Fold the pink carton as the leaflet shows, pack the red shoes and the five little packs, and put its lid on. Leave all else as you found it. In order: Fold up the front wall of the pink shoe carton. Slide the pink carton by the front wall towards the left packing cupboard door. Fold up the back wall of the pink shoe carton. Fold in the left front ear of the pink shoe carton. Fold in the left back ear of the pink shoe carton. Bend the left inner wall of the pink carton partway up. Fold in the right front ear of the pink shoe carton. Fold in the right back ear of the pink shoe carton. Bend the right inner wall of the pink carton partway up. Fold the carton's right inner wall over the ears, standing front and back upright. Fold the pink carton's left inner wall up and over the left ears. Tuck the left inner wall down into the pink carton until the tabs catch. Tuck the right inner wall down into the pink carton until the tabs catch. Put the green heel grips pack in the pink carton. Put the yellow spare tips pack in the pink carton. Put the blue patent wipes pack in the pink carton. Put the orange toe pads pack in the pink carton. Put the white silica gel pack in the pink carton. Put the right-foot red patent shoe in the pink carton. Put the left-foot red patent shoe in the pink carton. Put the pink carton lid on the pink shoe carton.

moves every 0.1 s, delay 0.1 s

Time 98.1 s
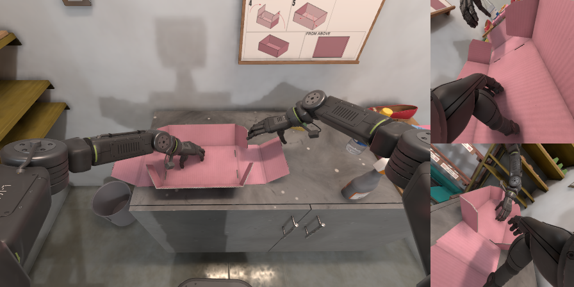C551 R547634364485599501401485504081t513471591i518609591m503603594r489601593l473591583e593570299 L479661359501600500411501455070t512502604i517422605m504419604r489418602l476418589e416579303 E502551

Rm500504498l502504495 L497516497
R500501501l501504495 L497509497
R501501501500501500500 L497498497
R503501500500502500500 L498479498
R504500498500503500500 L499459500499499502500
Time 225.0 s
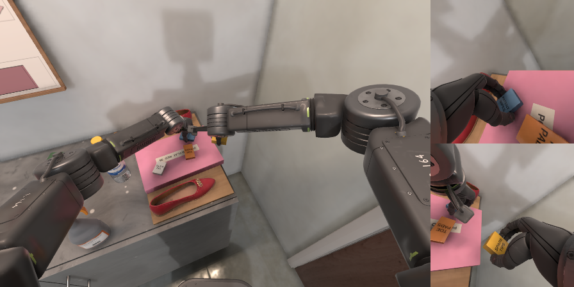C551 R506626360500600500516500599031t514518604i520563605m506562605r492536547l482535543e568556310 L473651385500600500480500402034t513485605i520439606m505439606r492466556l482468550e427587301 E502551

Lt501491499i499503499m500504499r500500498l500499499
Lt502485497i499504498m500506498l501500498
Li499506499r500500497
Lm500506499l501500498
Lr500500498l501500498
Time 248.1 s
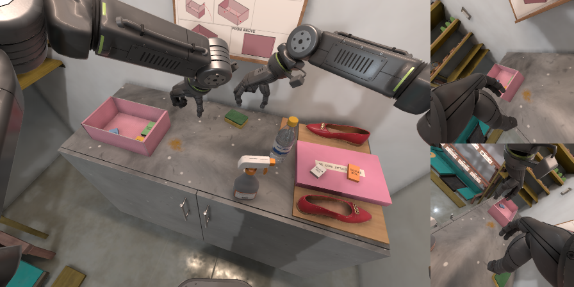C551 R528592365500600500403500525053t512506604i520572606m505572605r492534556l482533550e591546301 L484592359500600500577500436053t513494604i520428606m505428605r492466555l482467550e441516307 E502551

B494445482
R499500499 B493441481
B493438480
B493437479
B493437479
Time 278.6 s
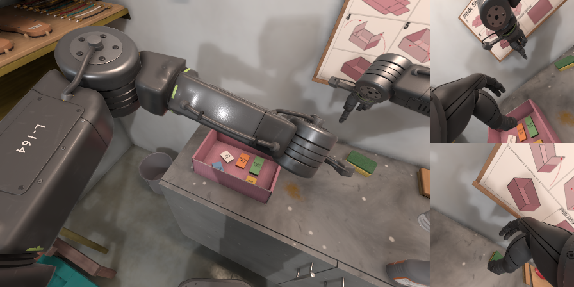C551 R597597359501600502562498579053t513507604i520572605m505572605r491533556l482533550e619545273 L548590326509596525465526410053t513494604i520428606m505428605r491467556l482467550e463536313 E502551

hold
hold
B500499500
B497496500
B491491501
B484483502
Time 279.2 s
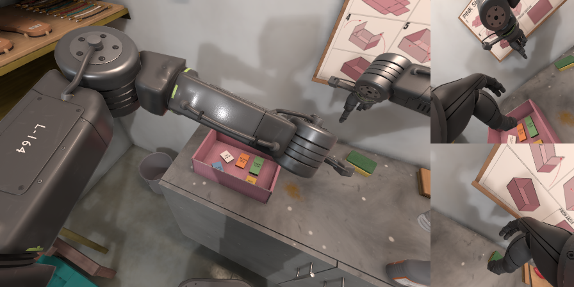C551 R597597359502600502562498578053t513507604i520572605m505572605r491533556l482533550e620545273 L548590326509596525464526410053t513494604i520428606m505428605r491467556l482467550e463536312 E502551

B478476503
L502498495501500500500 B473469503
B468464503
B463459504
B459454505
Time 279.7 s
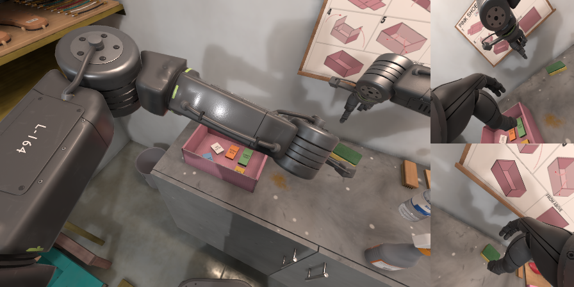C551 R598597359502600502562497578053t513507604i520572605m505572605r491533556l482533550e620545273 L548589325510596525464527410053t513494604i520428606m505428605r491467556l482467550e464536312 E502551

B456451505
B454448505
B453447506
B452446506
B453447505
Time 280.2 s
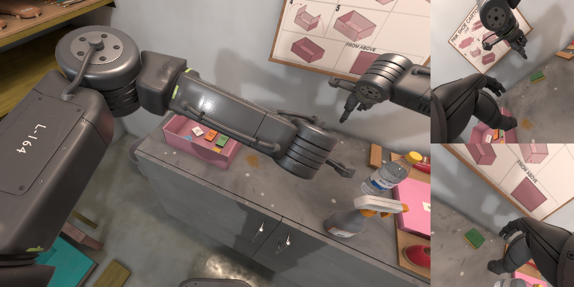C551 R598597359502600502562498578053t513507604i520572605m505572605r491533556l482533550e619545274 L548589326510596525464527410053t513494604i520428606m505428605r491467556l482467550e463536313 E502551

B454448505
B456451505
B459454505
B463459504
B467464504
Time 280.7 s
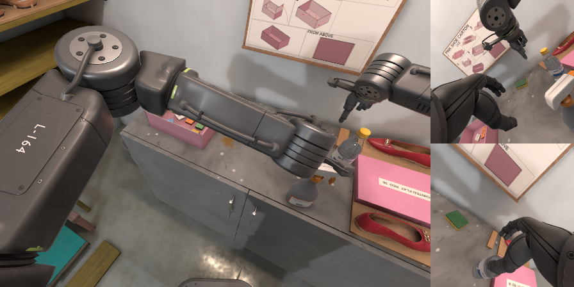C551 R597597360502600502562498578053t513507604i520572605m505572605r491533556l482533550e618545274 L547589326509596525465527410053t513494604i520428606m505428605r491467556l482467550e462536313 E502551

B472469503
B478475503
B485482502
B491490501
L497500501 B496495500
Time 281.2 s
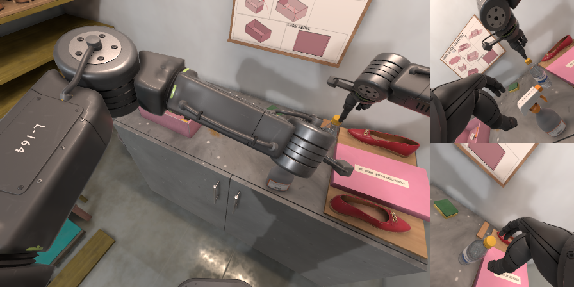C551 R597597360502600502562498578053t513507604i520572605m505572605r491533556l482533550e618545275 L547589327509596525465527410053t513494604i520428606m505428605r491467556l482467550e461536314 E502551

B498494501
B498488503
B496479505
B494470506
B492462507
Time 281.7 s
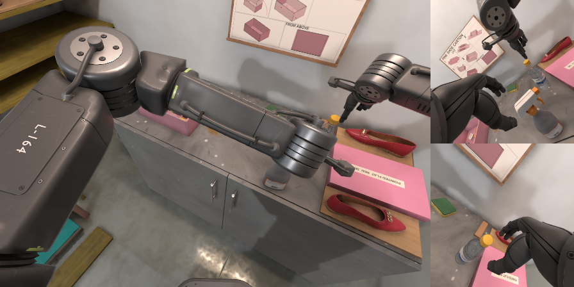C551 R598597359502600501562497578053t513507604i520572605m505572605r491533556l482533550e621545273 L548590326510596525465527410053t513494604i520428606m505428605r491467556l482467550e465536312 E502551

B491456508
B491450509
B490446510
B489443511
B489441512
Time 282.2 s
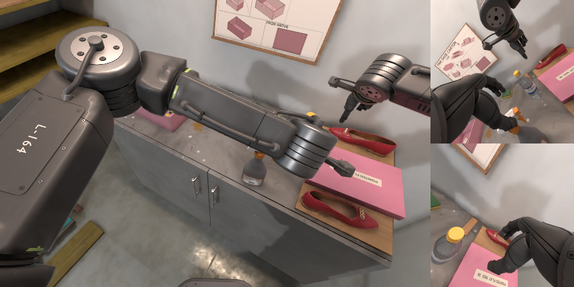C551 R598597360502600502562498578053t513507604i520572605m505572605r491533556l482533550e620545274 L548590326510596525465527410053t513494604i520428606m505428605r491467556l482467550e463536313 E502551

B489440512
B488440511
B488442511
B490445511
B491449510
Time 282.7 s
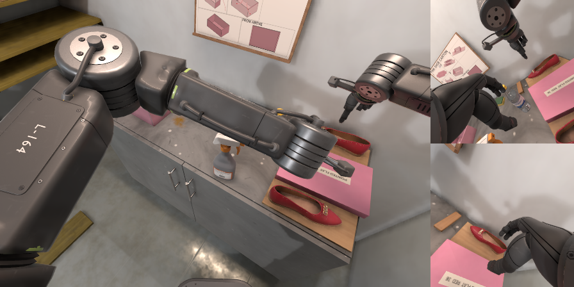C551 R597597360502600502562498578053t513507604i520572605m505572605r491533556l482533550e619545274 L547590326509596525465527410053t513494604i520428606m505428605r491467556l482467550e462536313 E502551

B491454508
B492461507
B494468506
B495475505
B496483504
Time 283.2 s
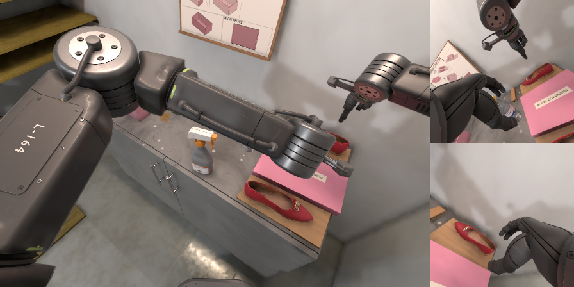C551 R597597360502600502562498578053t513507604i520572605m505572605r491533556l482533550e618545274 L547590326509596525465527410053t513494604i520428606m505428605r491467556l482467550e461536313 E502551

B498492502
hold
hold
hold
hold
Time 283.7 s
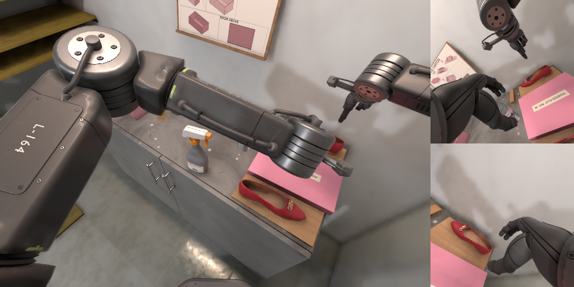C551 R597597360502600502562498578053t513507604i520572605m505572605r491533556l482533550e619545274 L547590326510596525465527410053t513494604i520428606m505428605r491467556l482467550e462536313 E502551

hold
hold
hold
hold
E496500
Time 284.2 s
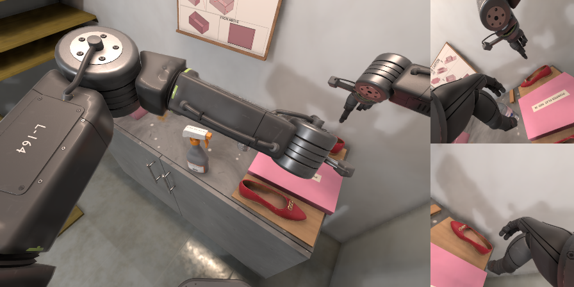C551 R597597360502600502562498578053t513507604i520572605m505572605r491533556l482533550e619545274 L547590326509596525465527410053t513494604i520428606m505428605r491467556l482467550e462536313 E502551

E476499
E445498
E412497
E391496
E390496
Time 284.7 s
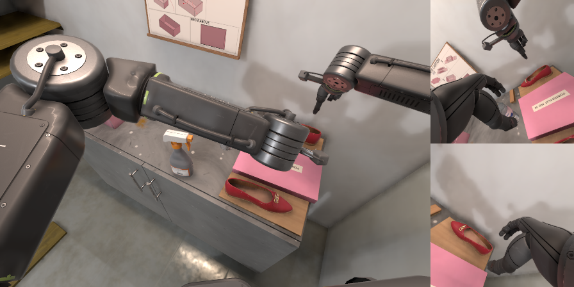C551 R574597374501600502547498588053t513507604i520572605m505572605r491533556l482533550e610545294 L530590333505596526481527406053t513494604i520428606m505428605r491467556l482467550e449536305 E491551

E409497
E443498
hold
hold
hold
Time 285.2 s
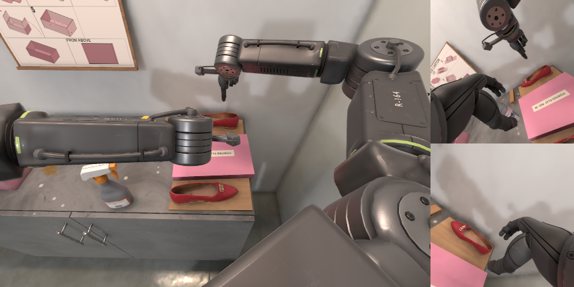C550 R508598392501600502506498600053t513507604i520572605m505572605r491533556l482533550e574546333 L486590336494596526522527406053t513494604i520428606m505428605r491467556l482467550e424537276 E467550

hold
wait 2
R499503501t500504500i500496500m500497500 L500505498t500496500i500502500m500503500
R498509504t500510500i500491500m500491500 L501512497t500491500i500508500m500509500
R495521510t500502500i500498500m500496500 L501527495t500488500i500511500m500511500
R492532516500499500500t500506500i500498500m500498500r500500499 L502540494500501500500t500497500i500501500m500501500
